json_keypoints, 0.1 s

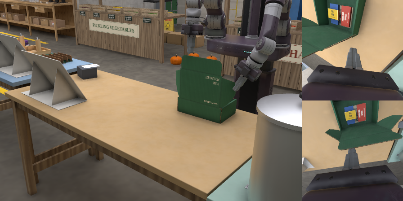R 522 -57 338, 15 4 -99, -2 100 4, 0. L 512 192 199, 12 -44 -89, 0 90 -44, 0. Base. Camera 1780 775 662, -71 -61 -36, -65 76 0
{"right": {"points": [504.7, -61.9, 456.9, 522.7, -66.6, 337.9, 522.3, -46.6, 338.7]}, "left": {"points": [497.3, 245.0, 305.7, 511.5, 201.4, 194.4, 511.6, 183.5, 203.2]}, "base": [0.0, 0.0, 0.000]}

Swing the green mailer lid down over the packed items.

{"right": {"points": [505.5, -61.4, 447.8, 520.5, -66.6, 328.5, 519.8, -46.2, 329.2]}, "left": {"points": [497.4, 245.1, 305.7, 511.5, 201.7, 194.2, 511.6, 183.3, 203.3]}, "base": [-0.1, 0.0, 0.000]}
